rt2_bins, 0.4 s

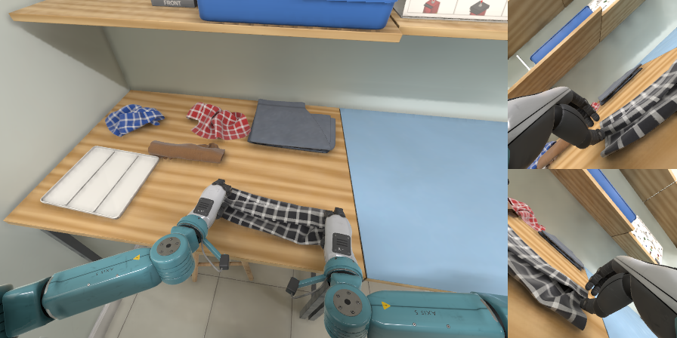R 443 -128 819, 60 -6 -80, 79 -9 60, 17, tips 15 31 124, 21 63 125, 4 63 125. L 482 140 819, 60 -7 -79, -79 9 -61, 17, tips 15 -31 124, 21 -63 125, 4 -62 125. Base. Head 9 49. Camera 156 12 1332, 65 10 -75, 15 -99 0

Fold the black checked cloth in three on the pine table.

0 125 128 139 130 147 128 211 128 128 128 128 128 128 128 128 128 125 127 140 131 148 128 211 128 128 128 128 128 128 128 128 128 128 128 128 128 128
